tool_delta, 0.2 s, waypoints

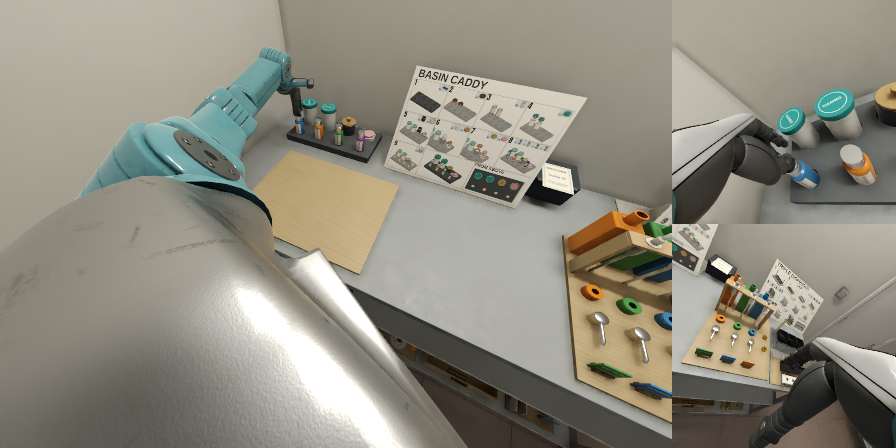R 546 277 -172, 0 100 0, 83 0 56, 96, tips 15 -12 123, 21 106 124, 4 106 125. L -137 437 788, 5 100 3, 4 3 -100, 0, tips 18 -54 117, 20 -90 128, 5 -47 118. Base. Camera 538, 0 82 57, 100 0 0

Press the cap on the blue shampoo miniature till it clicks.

R503501499500500500500 L499504520499496500508t498506503i500496499m500494505 B500500500
